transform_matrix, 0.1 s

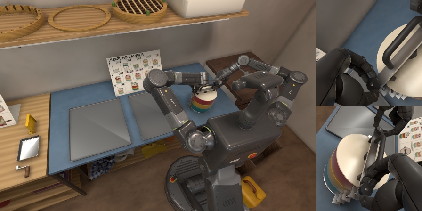R 435 -211 195, -1 -1 -100, 12 99 -1, 18, tips 14 31 124, 24 64 125, 6 64 124, -10 40 61, -21 40 56. L 433 -11 196, 0 1 -100, -95 30 1, 19, tips 15 -30 124, 24 -64 125, 7 -63 125, -10 -40 60, -21 -40 54. Base. Camera -223 500 985, 58 -22 -78, -30 -95 5
right matrix: -0.992 0.125 -0.009 0.435 0.125 0.992 -0.005 -0.211 0.008 -0.006 -1.000 0.195; gripper: 0.018; thumb: 0.014 0.031 0.124; index: 0.024 0.064 0.125; middle: 0.006 0.064 0.124; ring: -0.010 0.040 0.061; little: -0.021 0.040 0.056
left matrix: -0.298 -0.955 -0.005 0.433 -0.955 0.298 0.010 -0.011 -0.008 0.008 -1.000 0.196; gripper: 0.019; thumb: 0.015 -0.030 0.124; index: 0.024 -0.064 0.125; middle: 0.007 -0.063 0.125; ring: -0.010 -0.040 0.060; little: -0.021 -0.040 0.054
base: 0.000 0.000 0.000

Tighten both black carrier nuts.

right matrix: -0.842 0.540 0.000 0.434 0.540 0.842 0.004 -0.210 0.002 0.004 -1.000 0.196; gripper: 0.004; thumb: 0.017 0.047 0.119; index: 0.023 0.057 0.124; middle: 0.006 0.057 0.122; ring: -0.010 0.040 0.059; little: -0.021 0.040 0.054
left matrix: -0.680 -0.733 -0.005 0.432 -0.733 0.680 0.004 -0.011 0.000 0.006 -1.000 0.196; gripper: 0.004; thumb: 0.016 -0.044 0.119; index: 0.022 -0.055 0.122; middle: 0.006 -0.056 0.123; ring: -0.010 -0.041 0.057; little: -0.021 -0.040 0.052
